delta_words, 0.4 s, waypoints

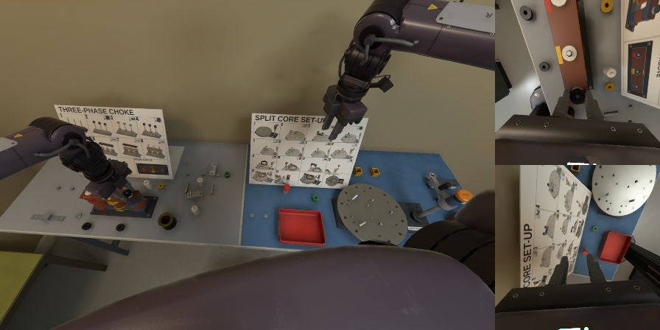R 249 397 401, 0 100 0, 24 0 -97, 33. L -421 581 285, 0 100 0, 32 0 95, 27. Base. Camera 710, 0 82 57, 100 0 0

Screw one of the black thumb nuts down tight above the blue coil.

R right 0 L away 1 cw 49 close 15 B500500500
